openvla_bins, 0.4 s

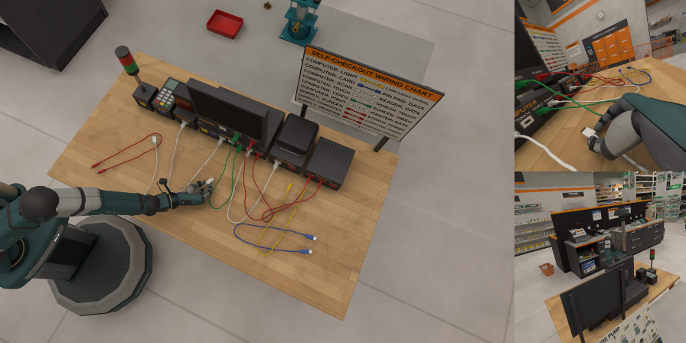R -206 54 1289, 43 -55 72, 87 47 -17, 4, tips 16 32 122, 17 59 123, 7 43 71. Base. Camera 2088, 0 -35 -94

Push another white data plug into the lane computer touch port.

128 128 129 128 127 127 57 127 126 128 128 130 128 128 128 129 128 128 128
